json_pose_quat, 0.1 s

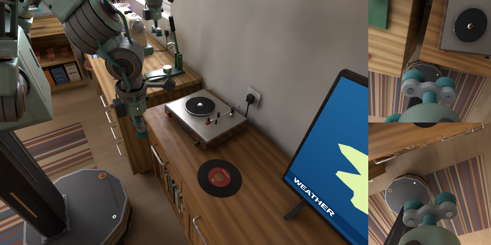R 365 -389 330, 0 0 -100, -5 -100 0, 40. L 610 63 399, 0 0 -100, 0 -100 0, 40. Camera 281 -794 701, 35 66 -67, 88 -48 0
{"right": {"position": [0.365, -0.389, 0.330], "rotation": [0.000, -1.000, 0.026, 0.000], "gripper": 0.040}, "left": {"position": [0.610, 0.063, 0.399], "rotation": [0.001, 1.000, 0.000, -0.001], "gripper": 0.040}}

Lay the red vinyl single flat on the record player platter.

{"right": {"position": [0.378, -0.395, 0.323], "rotation": [0.000, -0.996, 0.087, 0.001]}}
